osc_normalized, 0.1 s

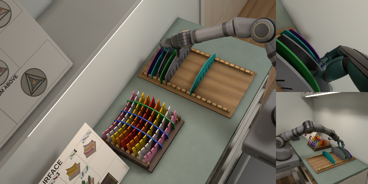R 659 -80 109, 6 -29 -96, 100 5 5, 13, tips 13 27 105, 18 52 106, 3 52 106. Base. Camera 9 821 1453, 40 -39 -83, -82 -55 -14

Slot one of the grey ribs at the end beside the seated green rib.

[0.000, 0.000, 0.000, 0.000, 0.000, 0.000, 0.90, 0.000, 0.019, 0.000, 0.000, -0.022, 0.000, 0.000, -0.019, 0.000, 0.000, 0.000, 0.000]
